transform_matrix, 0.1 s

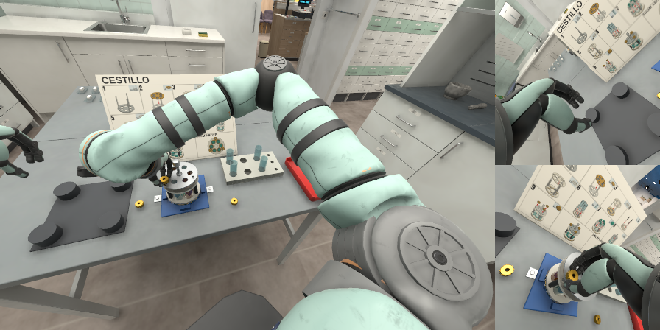R 494 -79 116, 0 0 -100, 75 -66 0, 19, tips 14 24 104, 20 55 105, 5 56 105. L 587 135 202, 0 0 -100, -94 34 0, 29, tips 12 -19 104, 20 -61 105, 5 -61 105. Base. Camera 142 -52 494, 52 -47 -71, -60 -79 9
right matrix: 0.663 0.748 0.001 0.494 0.748 -0.663 0.002 -0.079 0.002 0.000 -1.000 0.116; gripper: 0.019; thumb: 0.014 0.024 0.104; index: 0.020 0.055 0.105; middle: 0.005 0.056 0.105
left matrix: -0.336 -0.942 -0.002 0.587 -0.942 0.336 0.004 0.135 -0.003 0.003 -1.000 0.202; gripper: 0.029; thumb: 0.012 -0.019 0.104; index: 0.020 -0.061 0.105; middle: 0.005 -0.061 0.105
base: 0.000 0.000 0.000

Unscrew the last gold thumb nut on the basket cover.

right matrix: 0.660 0.751 0.000 0.494 0.751 -0.660 0.001 -0.078 0.001 -0.001 -1.000 0.116; gripper: 0.017; thumb: 0.013 0.026 0.104; index: 0.019 0.054 0.104; middle: 0.005 0.054 0.105
left gripper: 0.030; thumb: 0.012 -0.018 0.104; middle: 0.005 -0.060 0.105
